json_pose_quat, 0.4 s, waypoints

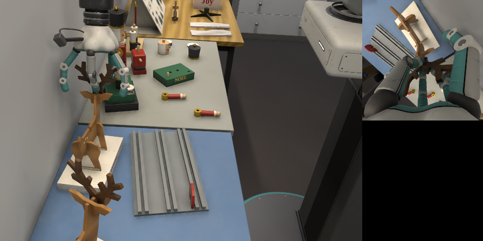R 694 180 184, -1 27 -96, -2 -96 -27, 5, tips 0 -6 145, 70 -23 147, 6 11 144, -7 10 143, -70 -23 147. Base. Camera 454 951 637, 3 -82 -57, -100 -7 6
{"arm": {"position": [0.694, 0.180, 0.184], "rotation": [0.137, -0.991, 0.010, 0.005], "gripper": 0.005, "thumb": [0.000, -0.006, 0.145], "index": [0.070, -0.023, 0.147], "middle": [0.006, 0.011, 0.144], "ring": [-0.007, 0.010, 0.143], "little": [-0.070, -0.023, 0.147]}, "base": [0.000, 0.000, 0.000]}

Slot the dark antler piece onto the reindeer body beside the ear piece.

{"arm": {"position": [0.694, 0.180, 0.183], "rotation": [0.139, -0.990, 0.010, 0.005], "gripper": 0.015, "thumb": [0.000, -0.015, 0.145], "middle": [0.010, 0.016, 0.144], "ring": [-0.011, 0.015, 0.143]}}
